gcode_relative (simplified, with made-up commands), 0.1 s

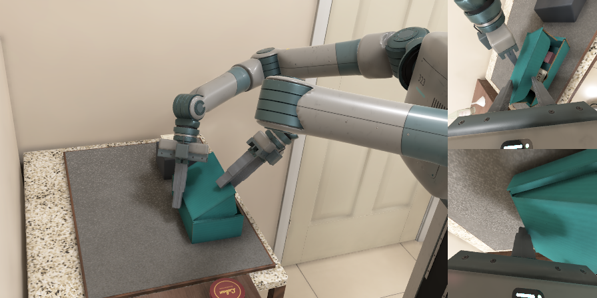R 652 -161 70, 12 52 -85, -98 22 0, 0. L 526 -160 135, 69 15 -71, -50 -62 -61, 52. Base. Camera 718 900 901, -14 -84 -52, -99 11 8

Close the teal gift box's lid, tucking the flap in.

T2 G91 G1 X-0.4 Y0.1 Z-0.6 A0.0 B0.0 C0.0 S51.7
